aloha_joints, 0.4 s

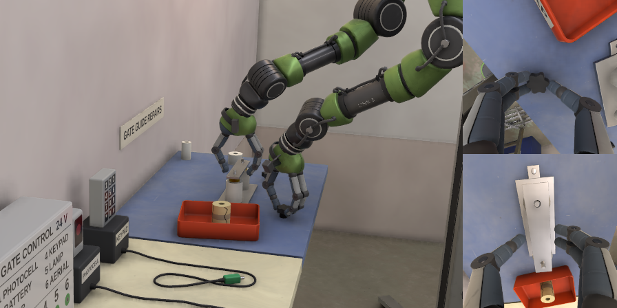R joints -37 8 62 -34 -45 -125, 465 10 78, -4 -4 -100, -100 1 4, 46, tips 0 -32 145, 12 31 146, -12 31 146. L joints -19 -17 78 23 -23 149, 335 116 26, 0 0 -100, 84 -54 0, 24, tips 0 19 143, 12 -22 146, -12 -21 146. Torso joints 839. Base. Camera 161 1812 633, 17 -95 -27, -98 -19 4
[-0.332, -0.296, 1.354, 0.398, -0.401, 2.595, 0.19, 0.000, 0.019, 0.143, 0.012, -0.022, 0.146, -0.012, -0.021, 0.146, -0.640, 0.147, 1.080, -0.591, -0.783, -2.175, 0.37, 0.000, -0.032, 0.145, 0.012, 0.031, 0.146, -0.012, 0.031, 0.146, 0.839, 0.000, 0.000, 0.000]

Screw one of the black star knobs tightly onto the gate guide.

[-0.332, -0.357, 1.534, 0.312, -0.513, 2.690, 0.08, 0.000, -0.009, 0.129, 0.012, 0.005, 0.135, -0.012, 0.004, 0.136, -0.624, 0.072, 1.285, -0.521, -0.886, -2.286, 0.41, 0.000, -0.036, 0.145, 0.012, 0.035, 0.146, -0.012, 0.035, 0.146, 0.839, 0.000, 0.000, 0.000]
